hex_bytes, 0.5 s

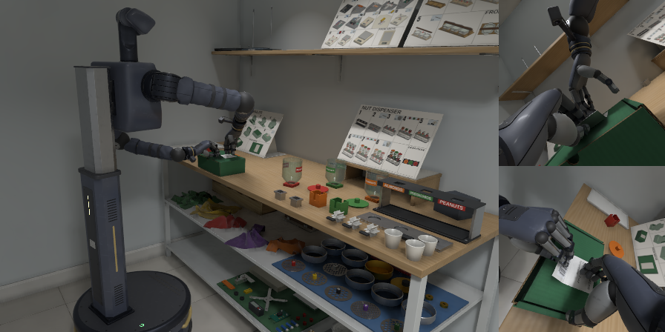R -92 464 1986, 1 99 -15, -44 14 89, 70, tips 15 5 124, 21 89 125, 4 89 125, -12 90 122, -28 92 108. L -161 476 1995, 68 53 51, -47 84 -26, 0, tips 14 -40 124, 20 -51 125, 4 -50 125, -12 -46 121, -27 -49 110. Base. Camera 1354, 1 26 97, 100 -2 0

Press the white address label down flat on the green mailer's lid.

8028718DA800800800461800800800800800800800800800800800800800800800800800800800800800FFF800800800800800800800800800800800800800800800800800800
